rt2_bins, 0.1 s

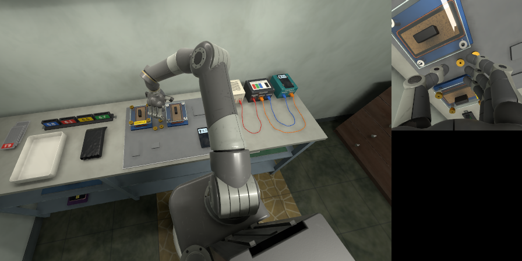R 691 100 92, -1 1 -100, -78 63 1, 36, tips 0 -30 176, 30 28 178, 0 29 178, -30 28 178. Camera 5 131 893, 50 -20 -84, -36 -93 0

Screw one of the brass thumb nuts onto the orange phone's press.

0 128 131 125 128 128 142 195 128 128 128 128 128 128 128 128 128 128 128 128
